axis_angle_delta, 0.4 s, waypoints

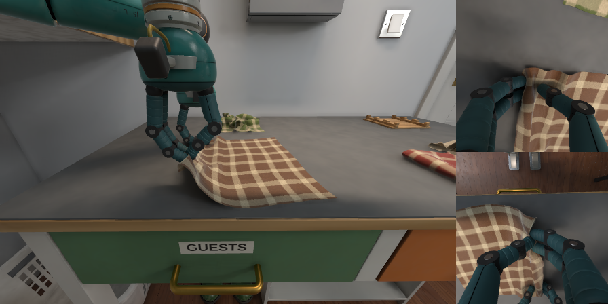R 413 60 243, 0 1 -100, -4 100 1, 0, tips 0 -4 142, 12 5 145, -12 6 145. L 592 73 194, 1 0 -100, 15 -99 0, 16, tips 0 17 145, 12 -17 146, -12 -17 146. Base. Head 0 25. Camera 191 0 345, 91 0 -42, 0 -100 0

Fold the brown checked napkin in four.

right position: 0.0 0.0 0.0; rotation: 0.81 0.38 -0.45 0.1; thumb: 0.0 1.6 -0.9; index: 0.0 -1.4 -0.6; middle: 0.0 -1.5 -0.7
left position: 0.1 -0.4 -0.2; rotation: 0.02 0.08 -1.00 1.1; gripper: 0.0; thumb: 0.0 -2.2 -1.0; index: 0.0 1.9 -0.7; middle: 0.0 1.9 -0.7
base: 0.0 0.0 0.0
